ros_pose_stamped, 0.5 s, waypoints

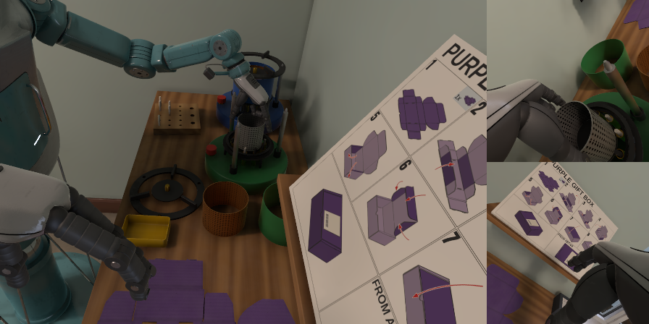R 523 -408 445, 29 0 -96, 96 0 29, 96, tips 15 -12 123, 21 106 124, 4 106 125. L 631 284 179, 0 0 -100, -95 32 0, 72, tips 15 12 123, 15 -106 124, 6 -44 74. Base. Camera 654 -555 710, -3 78 -63, 99 12 10
right_pose: {position: {x: 0.5234, y: -0.4078, z: 0.4453}, orientation: {x: 0.699, y: 0.700, z: 0.106, w: 0.105}}
right_gripper: {position: 0.0960}
right_thumb: {thumb_x: 0.0150, thumb_y: -0.0120, thumb_z: 0.1231}
right_index: {index_x: 0.0212, index_y: 0.1056, index_z: 0.1243}
right_middle: {middle_x: 0.0041, middle_y: 0.1063, middle_z: 0.1253}
left_pose: {position: {x: 0.6310, y: 0.2844, z: 0.1785}, orientation: {x: 0.583, y: -0.812, z: 0.001, w: 0.002}}
left_gripper: {position: 0.0716}
left_thumb: {thumb_x: 0.0152, thumb_y: 0.0120, thumb_z: 0.1231}
left_index: {index_x: 0.0152, index_y: -0.1055, index_z: 0.1236}
left_middle: {middle_x: 0.0059, middle_y: -0.0437, middle_z: 0.0744}
base: {forward: 0.0000, left: 0.0000, turn_left: 0.000}

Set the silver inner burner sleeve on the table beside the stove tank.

left_pose: {position: {x: 0.6311, y: 0.2844, z: 0.1785}, orientation: {x: 0.583, y: -0.812, z: 0.001, w: 0.002}}
left_gripper: {position: 0.0535}
left_thumb: {thumb_x: 0.0154, thumb_y: 0.0007, thumb_z: 0.1241}
left_index: {index_x: 0.0152, index_y: -0.0911, index_z: 0.1255}
left_middle: {middle_x: 0.0066, middle_y: -0.0442, middle_z: 0.0748}
base: {forward: -0.0001, left: 0.0001, turn_left: 0.000}
